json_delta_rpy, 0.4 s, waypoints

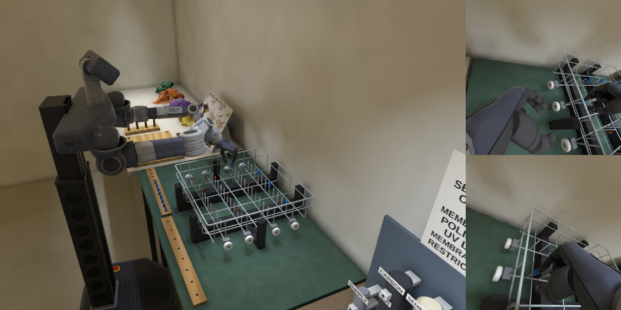R 588 69 164, 2 0 -100, 98 -18 2, 9, tips 15 30 125, 15 64 125, 6 44 74, -10 40 66, -22 39 59. L 536 251 171, -16 -87 -47, -90 -6 43, 46, tips 14 -16 124, 23 -77 125, 6 -78 125, -10 -40 66, -22 -39 59. Base. Camera 263 -1349 986, 21 85 -48, 97 -23 0

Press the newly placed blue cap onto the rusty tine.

{"right": {"position": {"x": -26.7, "y": 8.4, "z": 31.5}, "rotation": {"roll": 0.1, "pitch": 1.3, "yaw": 4.8}, "grip": 0.12, "thumb": {"thumb_x": 0.0, "thumb_y": -1.0, "thumb_z": 0.0}, "index": {"index_x": -0.4, "index_y": 1.2, "index_z": -0.2}, "middle": {"middle_x": -0.1, "middle_y": 0.1, "middle_z": 0.2}, "ring": {"ring_x": 0.0, "ring_y": 0.1, "ring_z": 0.2}, "little": {"little_x": 0.2, "little_y": 0.0, "little_z": 0.0}}, "left": {"position": {"x": 0.9, "y": 0.1, "z": 0.1}, "rotation": {"roll": 0.1, "pitch": 0.1, "yaw": 0.0}, "thumb": {"thumb_x": 0.0, "thumb_y": 0.3, "thumb_z": 0.0}, "index": {"index_x": 0.0, "index_y": -0.1, "index_z": 0.0}, "middle": {"middle_x": 0.0, "middle_y": -0.1, "middle_z": 0.0}, "ring": {"ring_x": 0.0, "ring_y": 0.0, "ring_z": 0.2}, "little": {"little_x": 0.2, "little_y": 0.0, "little_z": 0.0}}}
